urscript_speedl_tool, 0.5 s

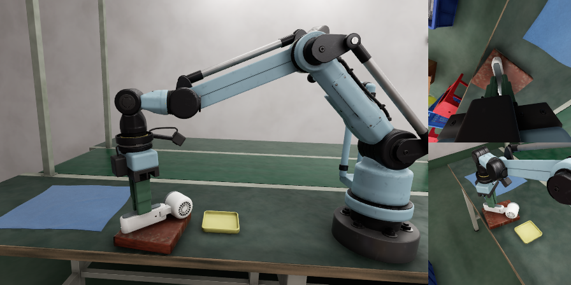R -142 234 481, 6 100 5, -60 0 80, 12. Camera 306, 1 19 98, 100 -3 0

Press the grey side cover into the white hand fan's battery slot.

speedl(in_tool([-0.002, 0.000, -0.023, 0.00, 0.03, 0.00]), a=5)
rq_move(146)
